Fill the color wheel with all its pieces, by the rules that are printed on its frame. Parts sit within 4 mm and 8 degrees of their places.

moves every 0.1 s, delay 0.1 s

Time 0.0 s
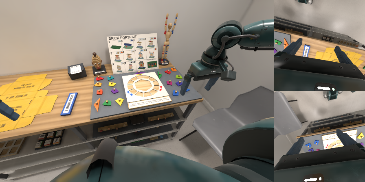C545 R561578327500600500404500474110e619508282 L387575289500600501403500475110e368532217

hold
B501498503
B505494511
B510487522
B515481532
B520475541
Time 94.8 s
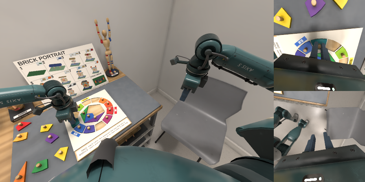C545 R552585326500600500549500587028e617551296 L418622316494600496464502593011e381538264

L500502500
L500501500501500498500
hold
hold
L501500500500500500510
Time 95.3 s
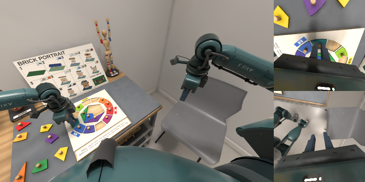C545 R551585326500600500549500587028e617551296 L418623315499600500464499593011e378539259

L501500500500500500507
hold
hold
L499499500500500500510
L496495497500501500500
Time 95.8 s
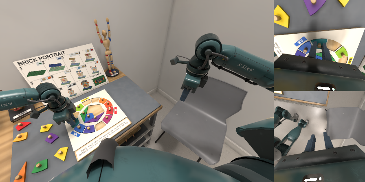C545 R551585326500600500549500587028e617551296 L418623315499600500464499593018e378539259

L490489492500503500500
L478486481500508500500
L465487471500511500500
L460494465499513499500e481495451
L461500466499513499500
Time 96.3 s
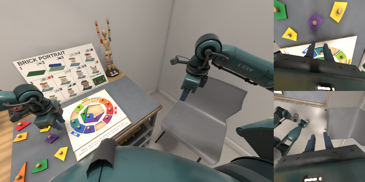C545 R551585326500600500549500587028e617551296 L407617306500600501476499597028e373537247

L472504476500509500500
L485505487500505500500
L494503495
L498502499
hold
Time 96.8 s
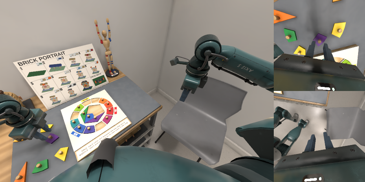C545 R551586326500600500549500587028e617551295 L397619297500600500488500599028e369538232

hold
hold
L499506500
L498511500
L498515500
L498514501500501500489
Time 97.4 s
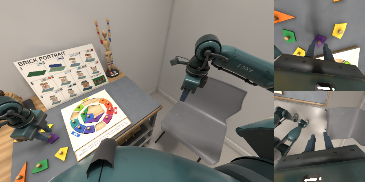C545 R551586326500600500549500587028e617551295 L397622297500600500487500599028e369538233

L499511500
L500507500
hold
hold
hold
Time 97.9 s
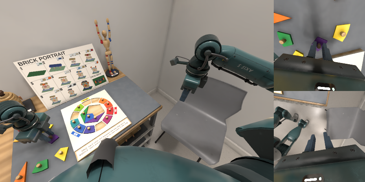C545 R551586326500600500549500587028e617551295 L396627297500600500488500599017e369540235

L500500500500499500483
hold
L500500500500500500500
hold
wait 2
L502493500500503500500
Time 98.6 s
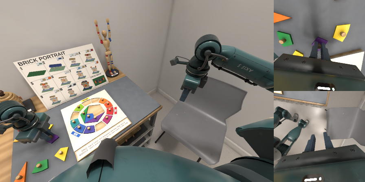C545 R551586326500600500549500587028e617551295 L396627297500600500488500599011e369540235

L507486501500508500500
L517478505500518500500
L528473508500530500500e504489514
L539474510499541500500e507487525
L546480511499549499500e509489530
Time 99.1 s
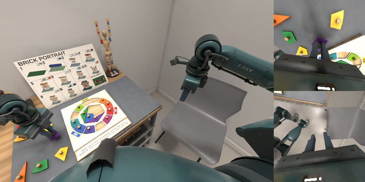C545 R552586326500600500549500587028e617551296 L403618299500600500514500599011e370537237

L550489512499553498500e514493538
L550496512499554497500e518496541
L551499511498554497500
L551500511498554496500
L550500511498554494500
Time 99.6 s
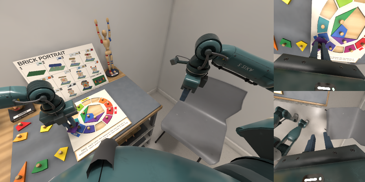C545 R551585326500600500549500587028e617551296 L429612305501600497589500546011e377533257

L547501511498551493500
L540502509498543494500e523503528
L531504507498533494500e520505522
L519507504498520495500e513505513
L509511501498510497500e505509506
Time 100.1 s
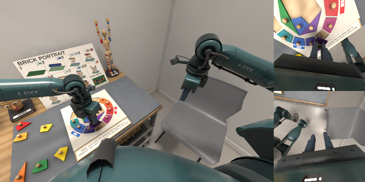C545 R551585326500600500549500587028e617551296 L451613311506599490593491466011e390535274

L503513500499504498500e503509502
L501511500499501499500
L500509499
hold
L499502500
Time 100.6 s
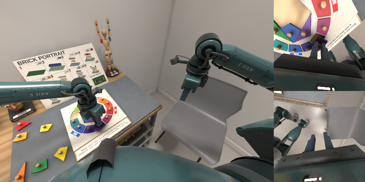C545 R552585326500600500549500587028e617551296 L454618311508599487589487457011e392538276

hold
hold
hold
L500501502501500499500
L500502503
L500504503
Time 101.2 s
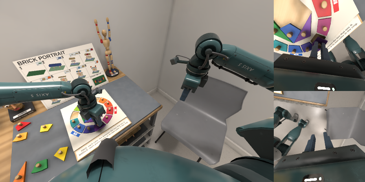C545 R551585326500600500549500587028e617551296 L454619311509599487589487457011e392539276

L501505502500499500500
L500505501
L499504501
L497503503501500500500
L496502504502500501500
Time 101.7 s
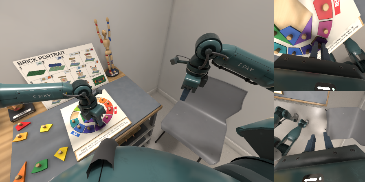C545 R551585326500600500549500587028e617551296 L454621312509599488590486458011e392540277

L497502503504500503500
L499502501507500506500
L499503501508500507500
L500503500507500506500
L499502501505500504500
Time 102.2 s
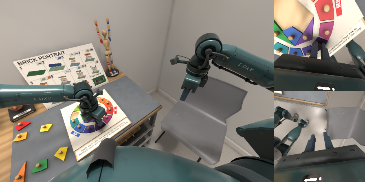C545 R551585326500600500549500587028e617551296 L453622313503600496590496457011e393539277

hold
L499501501
hold
L500500500500500500500
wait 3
L500500500500500500510
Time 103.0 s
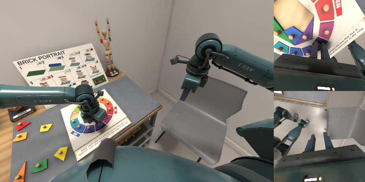C545 R551585326500600500549500587028e617551296 L453622313500600500590500457011e393538278

L500500500500500500507
hold
hold
L500500500500500500510
L500496501
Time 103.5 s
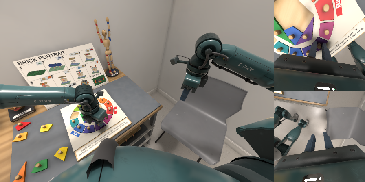C545 R551585326500600500549500587028e617551296 L453623313500600500590500457018e393538278

L499491501
L497487499
L494486495
L484490487500501501500
L472496477
